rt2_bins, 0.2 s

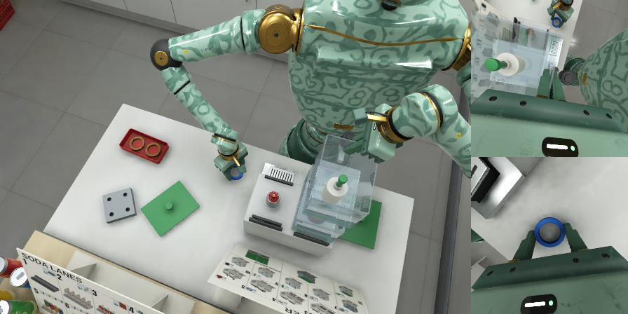R 273 -332 778, 11 14 -98, 79 -62 0, 57. L 340 -39 1177, -6 -39 -92, -99 17 -1, 3. Base. Camera 719 -230 1869, -42 -9 -90, -15 99 -3

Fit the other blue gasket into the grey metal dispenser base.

0 130 129 153 128 128 129 147 128 128 128 128 128 128 255 128 128 128
